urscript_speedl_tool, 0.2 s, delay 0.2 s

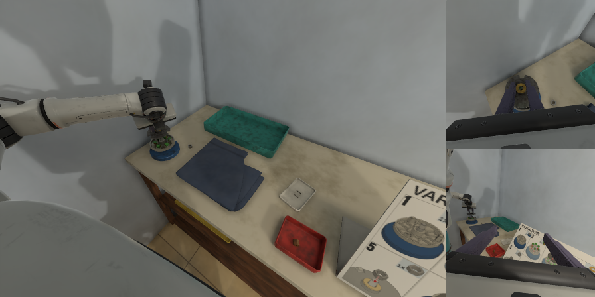R 401 180 -124, -11 13 99, 99 -2 11, 128. L -277 391 534, -35 74 57, 85 0 52, 27. Base. Head 26 44. Camera 530, 0 69 72, 100 0 0

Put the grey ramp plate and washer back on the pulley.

speedl(in_tool([0.000, 0.000, 0.000, 0.00, 0.00, 0.00]), a=5) # right
rq_move(0) # right
speedl(in_tool([0.000, 0.000, 0.000, 0.00, 0.00, 0.00]), a=5) # left
rq_move(220) # left
set_base([0.000, 0.000, 0.00])
set_head([0.00, 0.00])
